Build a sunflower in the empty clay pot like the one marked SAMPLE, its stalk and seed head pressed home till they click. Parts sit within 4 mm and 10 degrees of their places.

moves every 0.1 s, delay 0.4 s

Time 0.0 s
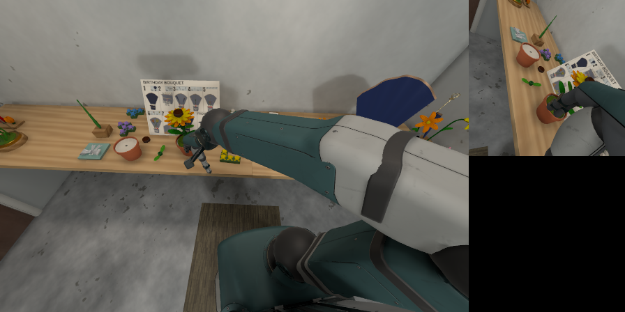C552 R470612333499600499432500574096t515488623i521606624m504606625e550534254 E492552

hold
Rm500498500
Ri498500500m500481499
Ri496500500m500456485
Ri495500500m501445462
Rm502459456
Ri498500500
Rm501496487
Rm501499493
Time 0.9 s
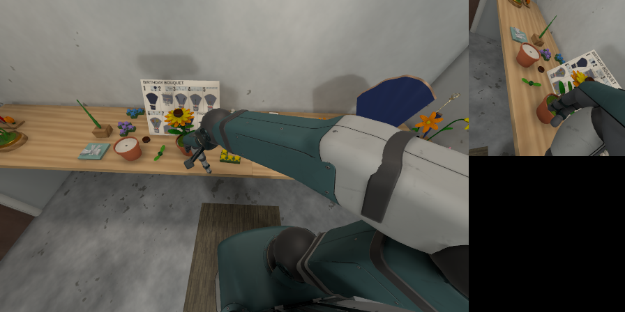C552 R470612333499600499432500574086t515488623i518605624m504573617e550534254 E492552

Rt500501500i499499500
R500497504500502500500t500511501i499489501
R500492511499504501500t500514501
R502491519498508502500t500515501i500486501
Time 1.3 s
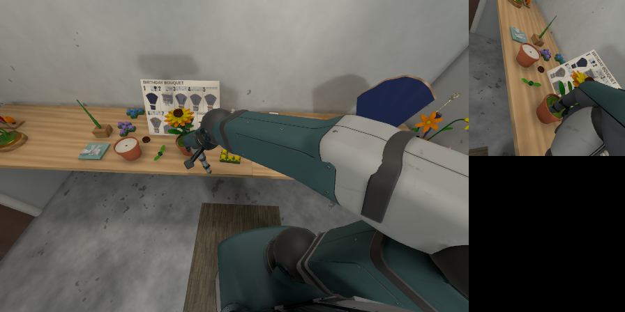C552 R470612333499600499432500574072t515488623i516605624m506544579e550534254 E492552

R504495524497512504500t500513500i500487500
R506498526497515505500t500513500i501487500
R509499526497516506500t500512500i500489500
R511500525497516506500t500504500i500497500m500500499
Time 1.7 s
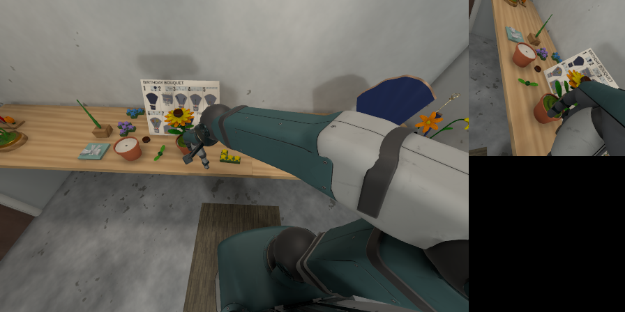C552 R470610336498600498435500576055t515499624i515595625m507543575e550533254 E492552

R513502524497516506500t500508499i500493499m500500497
R514502523498516506500t500502500i500497500m500500499
R516502522498515507500t500499500i500498500
R517503521499515507500t500505500i500493500m499500500
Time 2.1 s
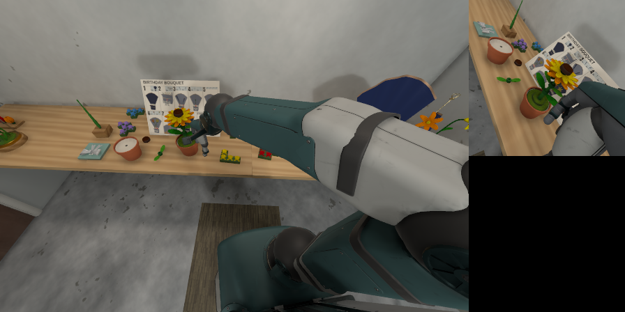C552 R471609345491599495451500587034t515513624i515581625m507543575e545533257 E492552

R518504520499515507500t500501500i500501500m500500501
R520504519499515507500i500502500
R522504518500515507500t500498500
R524505516500516508500i500501500
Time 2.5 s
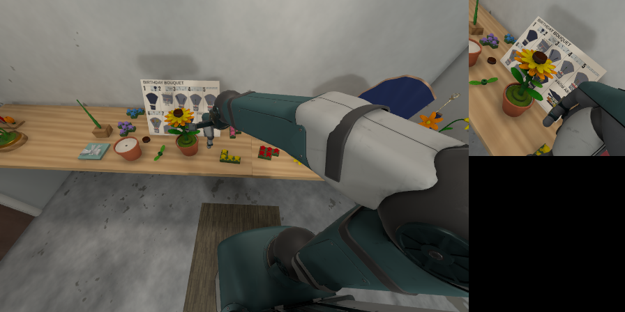C552 R477610356479598494474501597028t515516624i515576625m507543573e543532260 E492552

R525506515500516508500
R526507514501515508500
R528508512501515507500
R530509509502515507500
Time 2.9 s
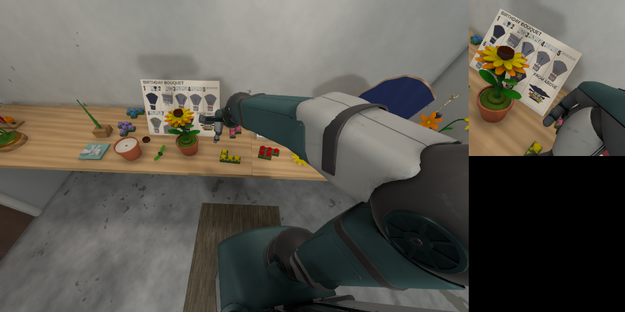C552 R484612363468595499496500600027t515518624i515576625m507543574e541532260 E492552

R533511507502515507500
R530513505502512505500
R524516502501509503500
R515513501
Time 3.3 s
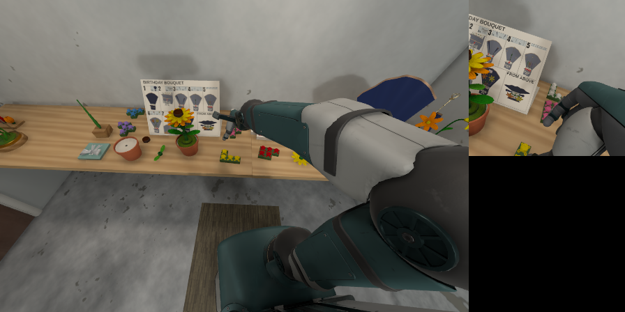C552 R494614369457590508519500598027t515517624i515576625m507543574e541532260 E492552

R508506500
hold
R501500500500500500500
hold
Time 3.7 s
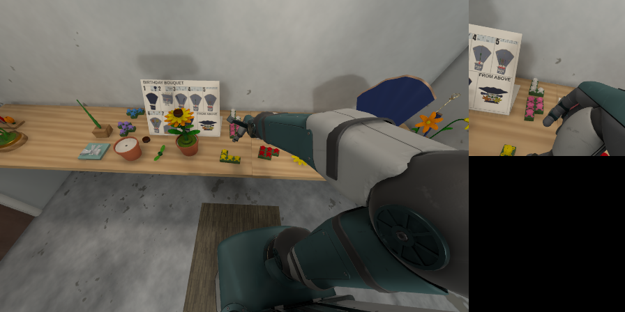C552 R504620370453587517534500594027t515517624i515576625m507543574e540532259 E492552

B500500503
B500500510
B500500520
B500500531
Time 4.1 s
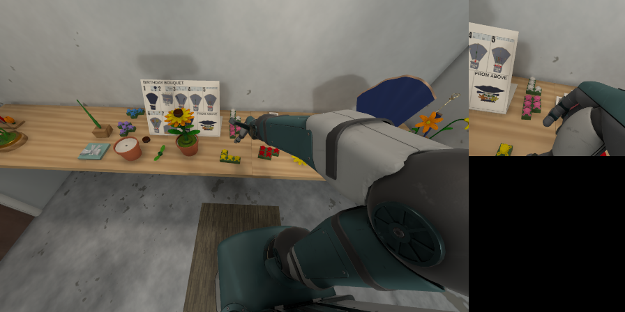C552 R505621370453587517535500594027t515517624i515576625m507543574e540532259 E492552

B500500541
B500500550
B500500558
R499500500 B500500565
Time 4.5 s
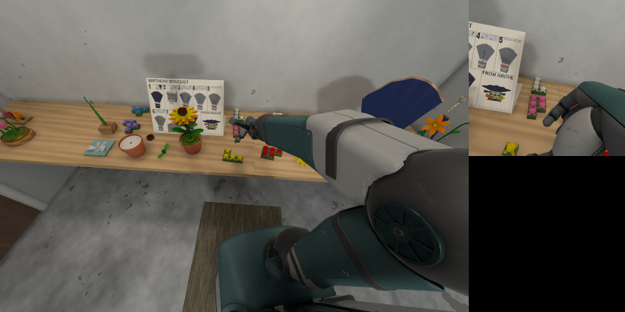C552 R505621370453587517534500594027t515517624i515576625m507543574e540532259 E492552

B500500572
B500500576
B500500580
B500500582
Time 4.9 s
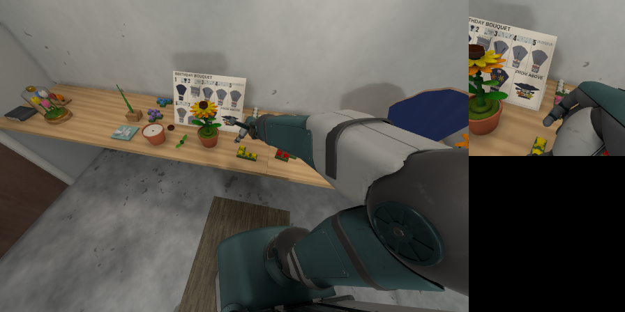C552 R505621370453587517534500594027t515517624i515576625m507543574e540532259 E492552

B500500583
B500500583
B500500581
B500500578
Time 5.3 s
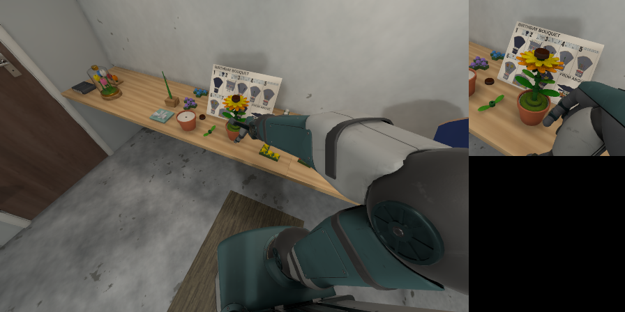C552 R505621370453587517534500594027t515517624i515576625m507543574e541532260 E492552

B500500574
B500500568
B500500561
B500500554
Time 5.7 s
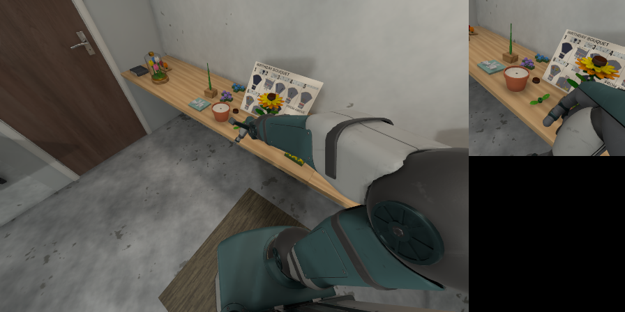C552 R505621370453587517534500594027t515517624i515576625m507543574e541532260 E492552

B500500545
B500500535
R501500500 B500500525
B500500515
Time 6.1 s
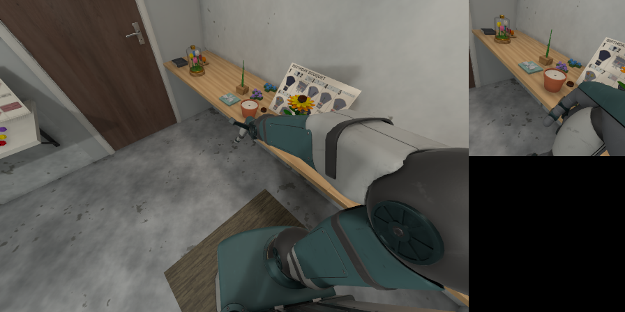C552 R505621371453587517534500594027t515517624i515576625m507543574e540532260 E492552

R501499500 B501500506
B507500501
B517500499
B529500500
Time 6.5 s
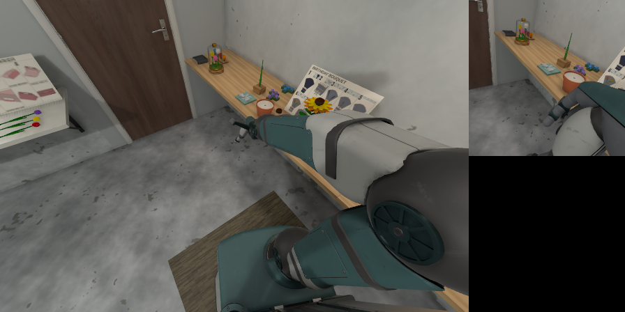C552 R505621370453587517534500594027t515517624i515576625m507543574e540532259 E492552

B540500500
B549500500
B556500500
B563500500
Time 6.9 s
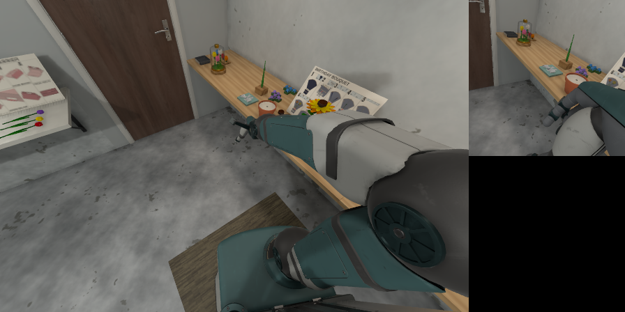C552 R505620371453587517535500594027t515517624i515576625m507543574e540532258 E492552

R500501501 B567500500
B569500500
B569500500
B566500500
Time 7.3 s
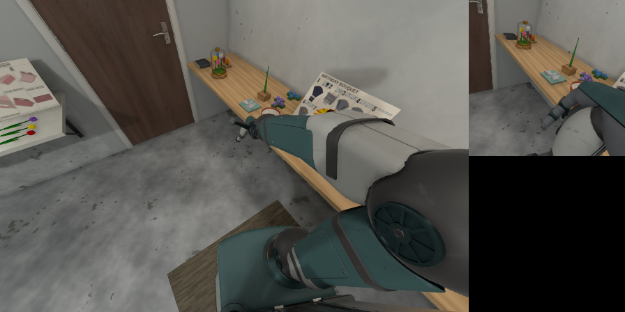C552 R505621371453587517535500594027t515517624i515576625m507543574e540532260 E492552

B563500501
B558500501
B550500500
B541500500
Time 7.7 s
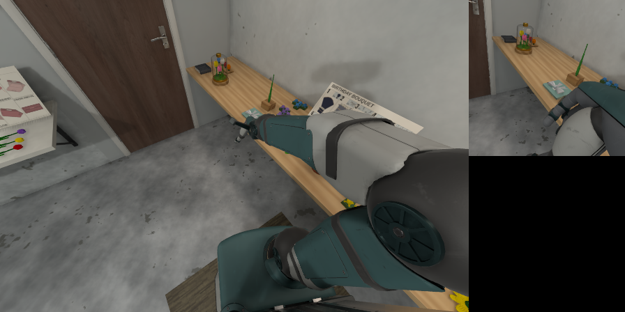C552 R505621370453587517535500594027t515517624i515576625m507543574e541532256 E492552

B531500500
B520500500
B509500499
B502500491
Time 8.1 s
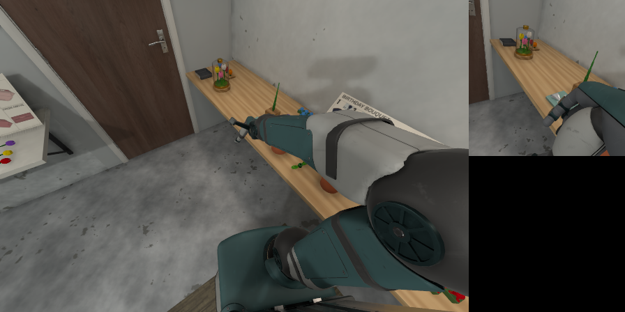C552 R505621370453587517535500594027t515517624i515576625m507543574e541532257 E492552

B499500476
B499500463
R501500501 B500500462
B500500475
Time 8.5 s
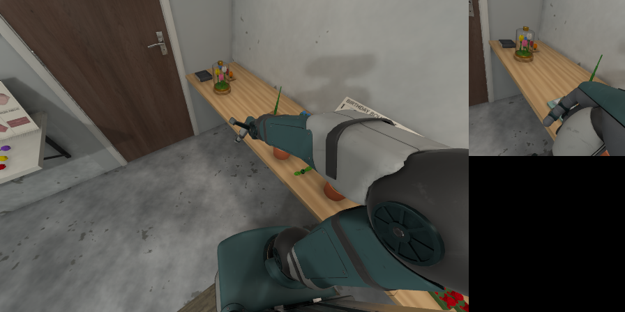C552 R505621370453587517534500594027t515517624i515576625m507543574e540532259 E492552

R500500500
R499500499
hold
hold
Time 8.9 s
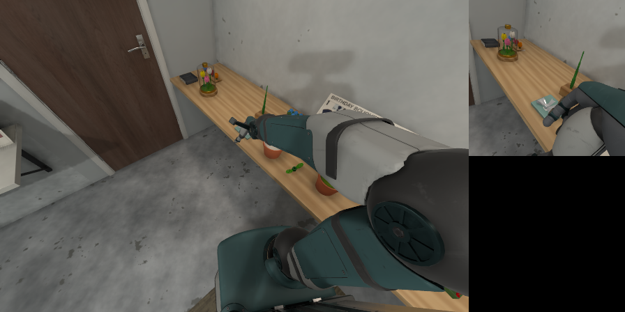C552 R506621371453587517535500594027t515517624i515576625m507543574e540532259 E492552

hold
R504502510500502500500
R509504521500503500500
R513507534500505500500
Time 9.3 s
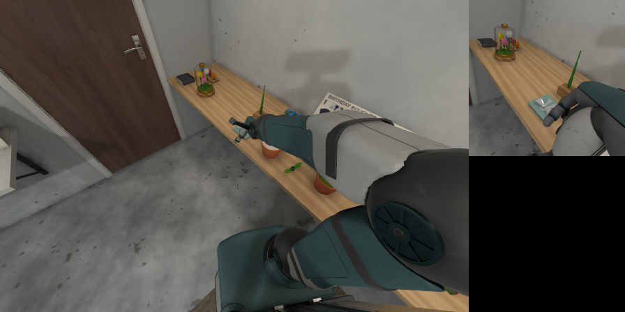C552 R505621370453587517534500594027t515517624i515576625m507543574e540532259 E492552

R517508543500506500500
R520509548500506500500
R523509549501506500500
R524508548501506500500
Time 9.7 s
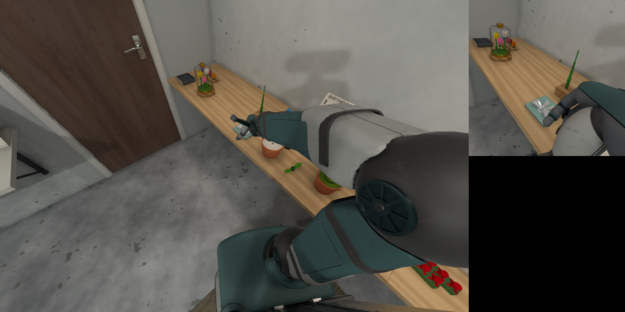C552 R508622376454587518537500593027t515517624i515576625m507543574e539532263 E492552

R525508547501506500500
R527509548500506500500
R528509548501506500500
R529508546501506500500
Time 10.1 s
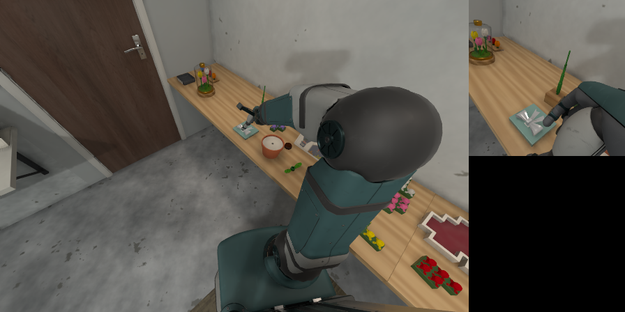C552 R515626396456587522545500589027t515517624i515576625m507543574e537533281 E492552

R529508545501506500500
R530509545501505500500
R530509545501505500500
R532509544501505500500
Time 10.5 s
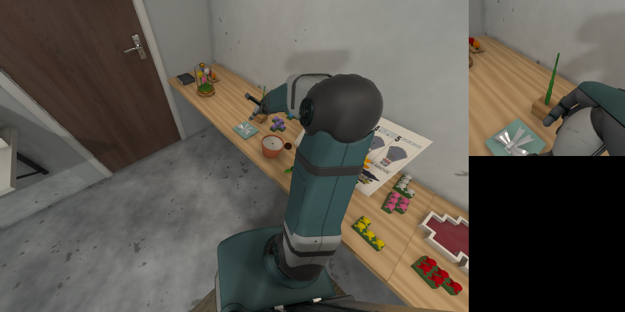C552 R525629416458587526552501585027t515517624i515576625m507543574e537539299 E492552

R532510543501505500500
R532512542501505500500
R530513539501504500500
R524514529501503500500
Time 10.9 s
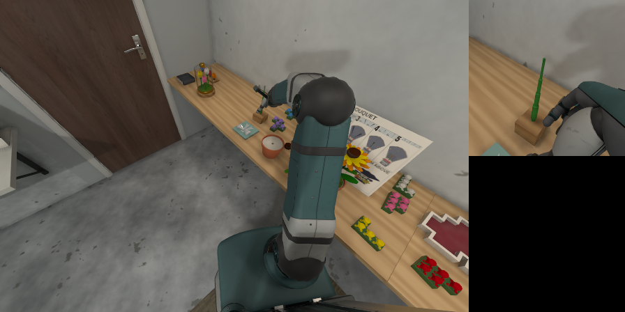C552 R537633435460587528559501581027t515517624i515576625m507543574e540547314 E492552

R517513519501502500500
R509508509
R504503503
hold
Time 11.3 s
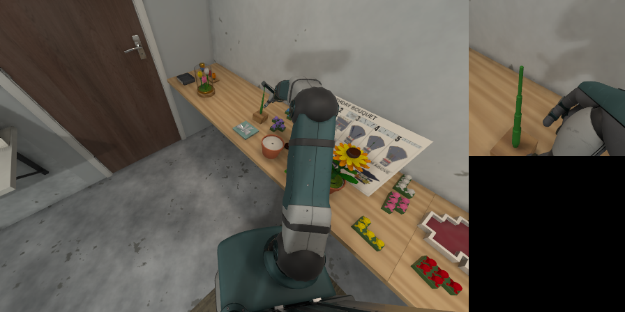C552 R549638452461587531563501577027t515517624i515576625m507543574e545559328 E492552

hold
hold
hold
R501500500500500500500
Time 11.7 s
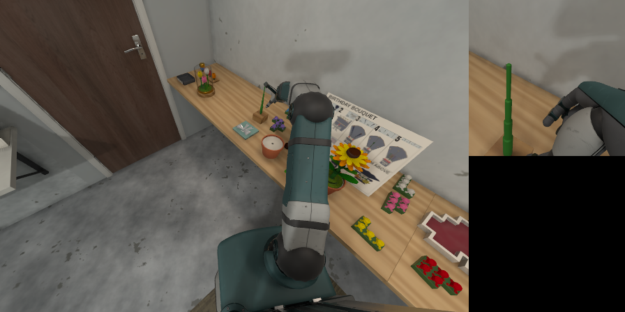C552 R552641455462587532564500577027t515517624i515576625m507543574e546565333 E492552

hold
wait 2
R496509505500499500500
R492520511
R486528518500498500500
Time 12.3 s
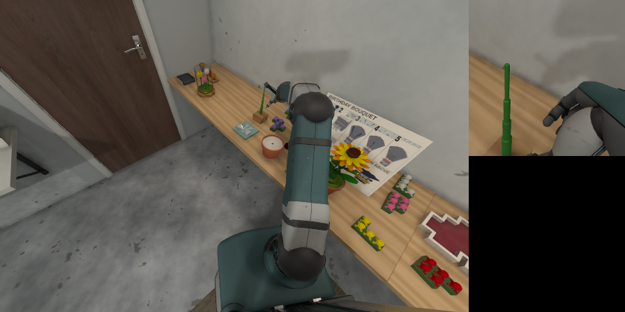C552 R552641455462587532564500576027t515517624i515576625m507543574e547565333 E492552

R483528520500497500500
R482520517500497500500
R484512513501498500500
R491504507501499500500
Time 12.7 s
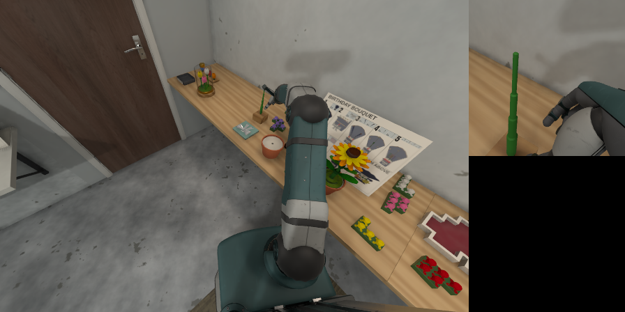C552 R550647458462587531563500577027t515517624i515576625m507543574e546568335 E492552

hold
hold
hold
Rt500505500i500496500
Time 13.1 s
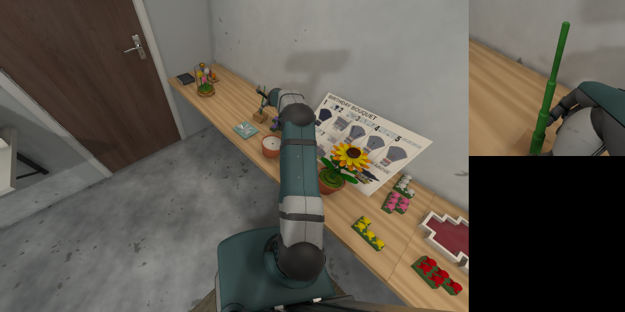C552 R543654465460587530560500580027t515517624i515576625m507543574e544578342 E492552

hold
Rt500505500i500496500
Rt500504500i500496500
Rt500504500i500496500
Ri500496500
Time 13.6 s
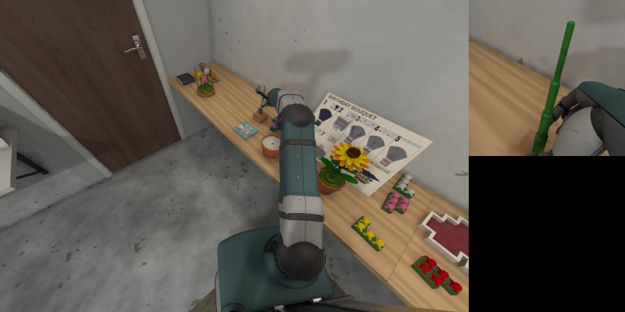C552 R543654465460587530560500580026t515518624i515576625m507543574e544579342 E492552

Rt500504500i500496500
Rt500504500i500496500
Rt500504500i500496500
Rt500504500i500496500
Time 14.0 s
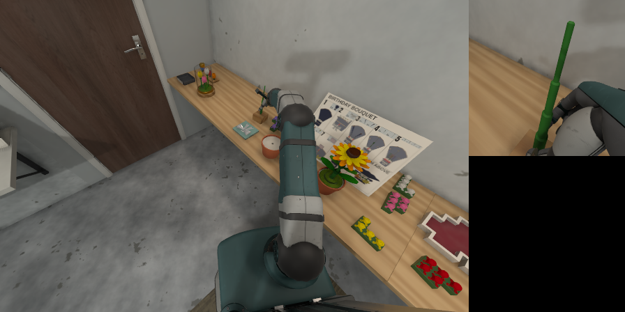C552 R543654465460587530560500580017t515525624i515570625m507543574e544579342 E492552

Rt500504500i500496500
Rt499504500i500496500
Rt499504500i500496500
Rt499504500i500495500
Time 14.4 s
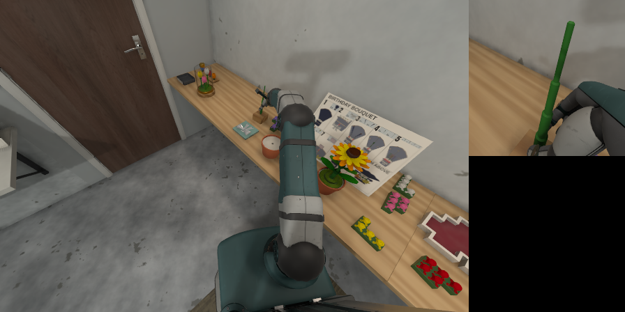C552 R543654465460587530560500580010t516529624i515565625m507543574e544579342 E492552

Rt500499500i501495500
Rt501505498i501495498m500500499
Rt502512496i502490496m500500497
Rt502518494i502487494
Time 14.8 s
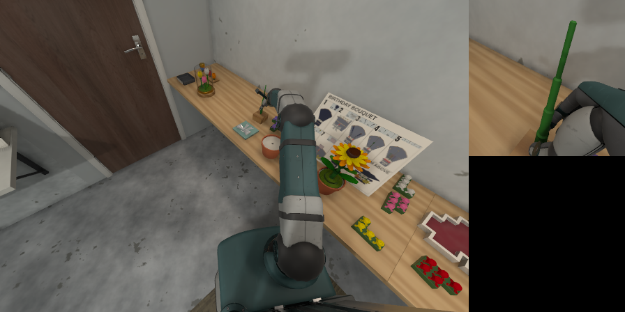C552 R543654465460587530560500580005t515533625i515561626m507543574e544579342 E492552

Ri502487495m500500497
Rm500500497
Rt501515495m500500497
Rt501513496i502489496m500500497
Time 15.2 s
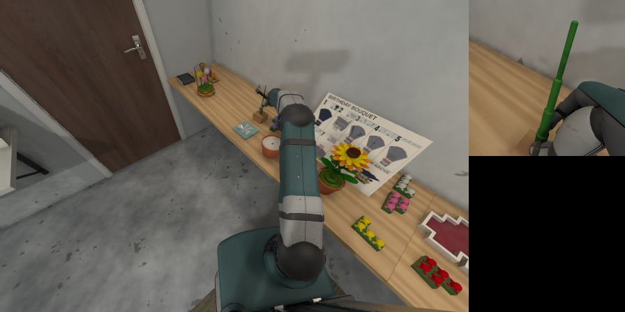C552 R543654465460587530560500580003t515533624i516559625m507543572e544579342 E492552

Rt501508498i501493498m500500497
R500495500t501506499i501495499m500500497
R500487500m500500497
R500480500m500500497
R500477500m500501498
R500476499
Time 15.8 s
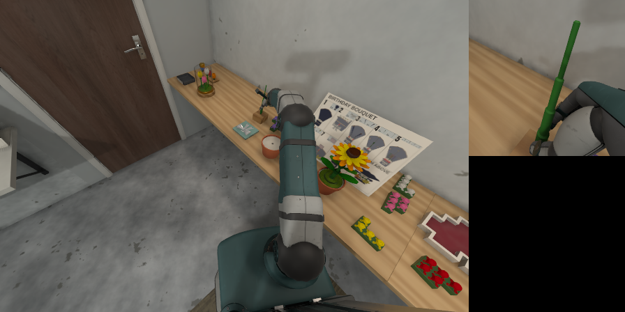C552 R543654465460587530560500580003t515534624i516559625m507544568e544579342 E492552

R500476496
R501477486
R503478469
R505479456500501500500t501507498i501493498
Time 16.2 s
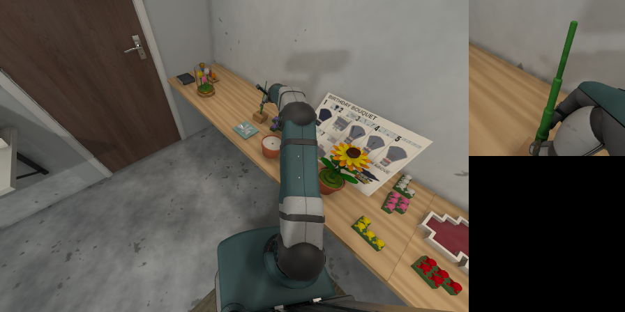C552 R543647465460587530560500580003t515534624i516560626m507544564e544576341 E492552

R506481448t501509497i501491497
R506485446499502500500t501510497i501489497m500500499
R505486445t501511496i501488496
R505487445499502500500t501513496i502487495
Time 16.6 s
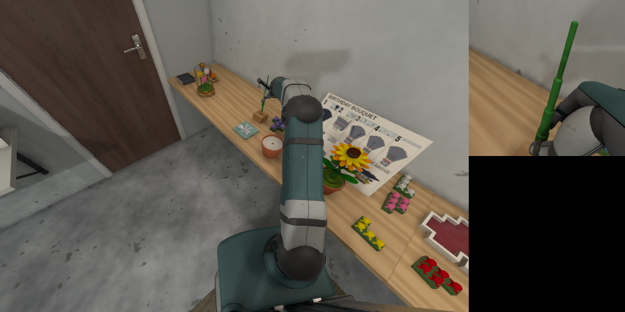C552 R544638459461587530561500580004t515534624i516560626m507545564e543566334 E492552

R505487445t502515495i503485494
R505488444499502500500
R504489443499502500500i502486495
R504490444499502500500
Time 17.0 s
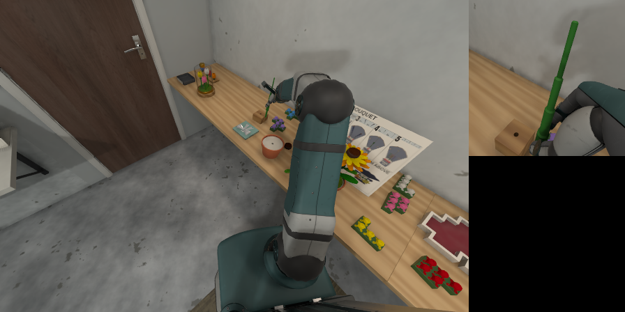C552 R546630437461587532563499578003t515534624i516560625m507545563e543549316 E492552

R504492445498502500500
R504498453498502500500
R503506467
R502509481499501500500
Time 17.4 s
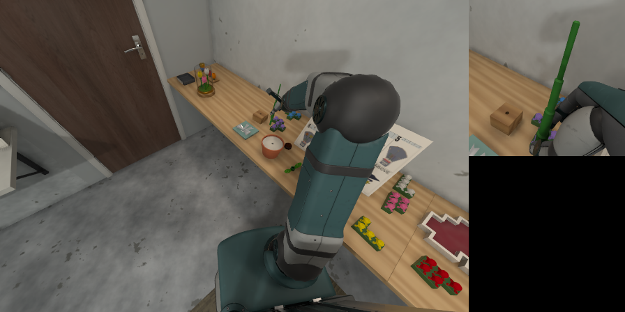C552 R548625413462586533565499576003t515534624i516559625m507545563e542537296 E492552

Rt501512496i502489496
Rt501507498i501493498
R500501500t501506498i501495498
hold
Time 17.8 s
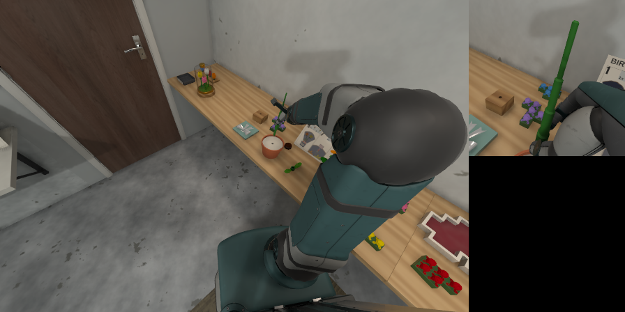C552 R550624394463587534567500574003t515534624i516559625m507545563e541533280 E492552

R500505501500499499500
R499513503501498498500m500500501
R499520504502498498500
R499522504502498498500
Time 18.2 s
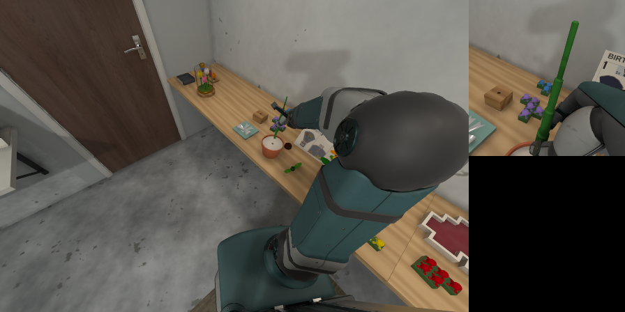C552 R550626392463587533568500574003t515534624i516560625m507545563e541533278 E492552

R499520503
R499515502
R500510500
R500508499
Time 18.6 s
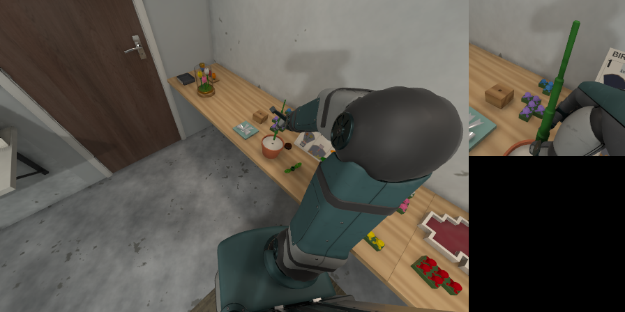C552 R550631393464587534566498575003t515534624i516560625m507545563e541533282 E492552

R500506500
hold
hold
hold
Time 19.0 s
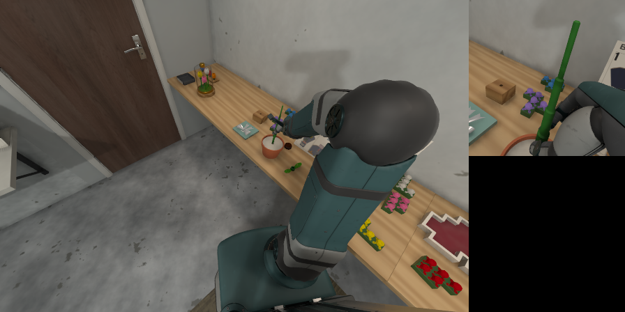C552 R550637394465587534565496576003t515534624i516560625m507545564e542535288 E492552

R500507500t501509497i501490497
R500515500t502512496i502487496
R500518500m500500499
R500517500
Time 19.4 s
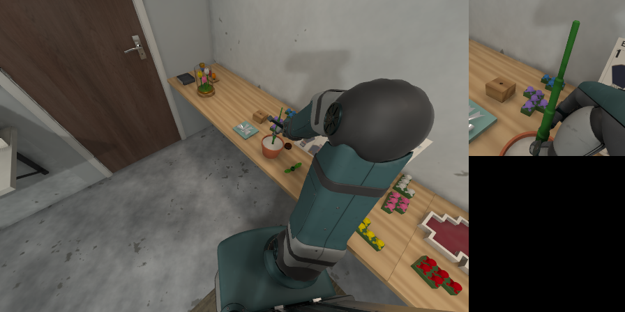C552 R550639394465587534565496576003t515534624i516560625m507545564e542535289 E492552

R500515500
R500513500
R500510500
R500508500
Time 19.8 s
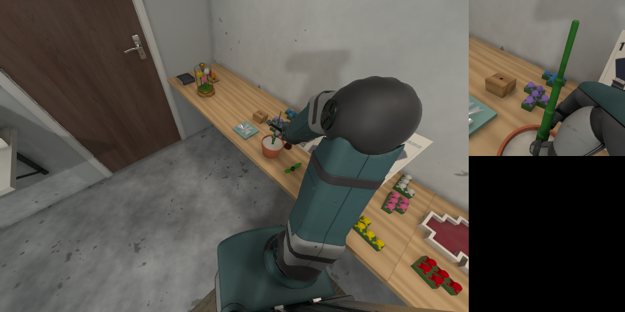C552 R550645394465587534565496576003t516534624i516559625m507545563e543536292 E492552

R500510499t501515495i502485494
R500511499t501517494i503482493
R500509499t500520493i503480492
R500505499t501523491i504478491
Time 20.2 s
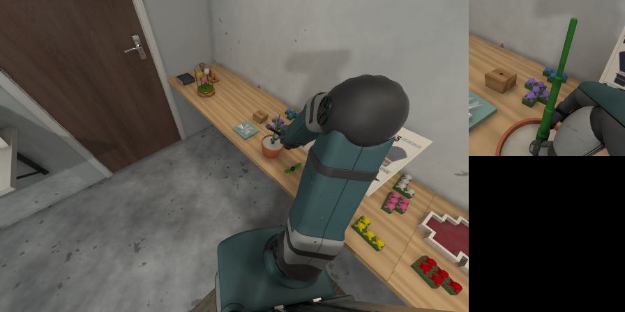C552 R550649394465587535565496576002t516535624i516559625m507545563e543538297 E492552

R500500499t501526489i505475489
R500496499t501527489i505474488
R500496499
Rt502527488
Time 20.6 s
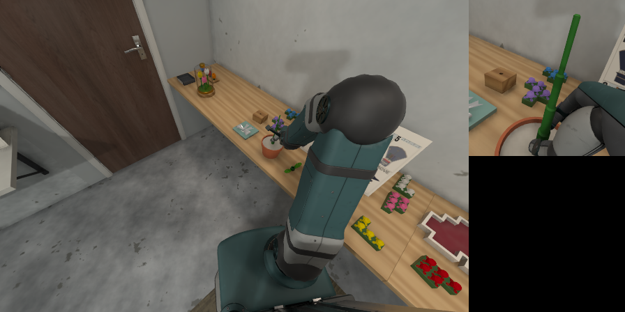C552 R550650394465587535565495576002t517535624i516558624m507545563e544538298 E492552

hold
hold
R501497500t502519492i503481492
Rt501506498i501494498
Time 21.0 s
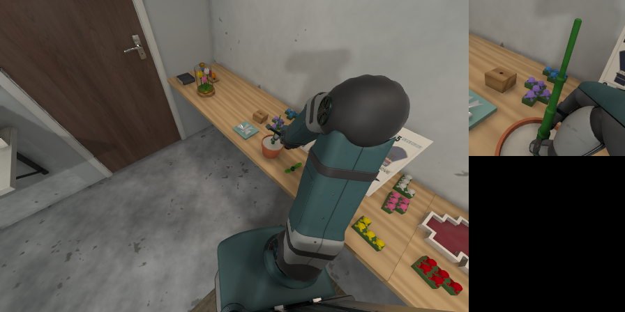C552 R550649394465587534565497576001t516535624i516558625m507544563e543538296 E492552

R501496500t500499500i500501500
Rt500497500i500504500
Rt500495500i500506500m500500501
Rt500482499i500519500m500498504
R499500500t500468499i499528501m500499507
Rt500465500i500535500m499500508
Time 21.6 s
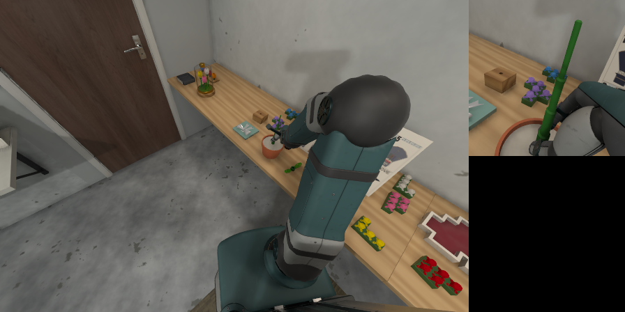C552 R550649394465587534565496576004t516533624i516559625m507544563e543538296 E492552

Rt500475499i500528498m499500506
Rt499485498m500500505
Rm500500503
E495500
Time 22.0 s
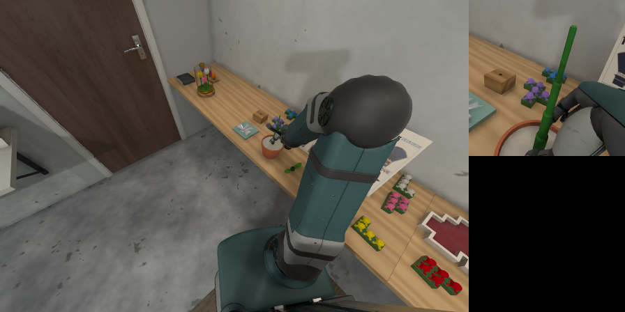C552 R550648394465587534565496576030t516516624i516577626m507543567e543537296 E492552

Rt500499500 E477498
E449496
E417494
E386492
